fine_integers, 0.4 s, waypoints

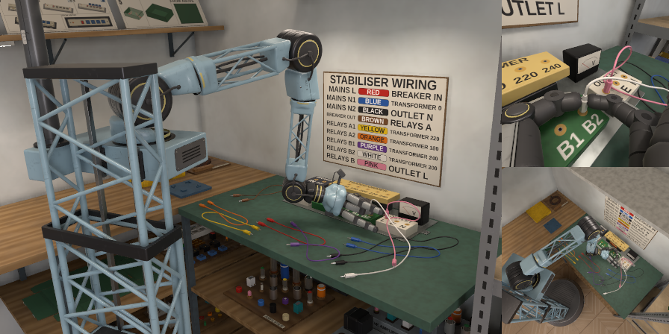R 626 -473 897, 36 -89 -28, -92 -38 3, 5, tips 0 -17 156, 30 121 160, 0 12 158, -30 120 162. Camera -857 -792 1505, 85 45 -29, 45 -89 -5
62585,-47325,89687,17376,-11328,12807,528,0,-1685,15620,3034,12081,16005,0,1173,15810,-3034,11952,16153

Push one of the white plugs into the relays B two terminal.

62532,-47216,89067,17376,-11331,12808,0,0,-370,14869,3034,10763,16880,0,-920,14515,-3034,10921,16953
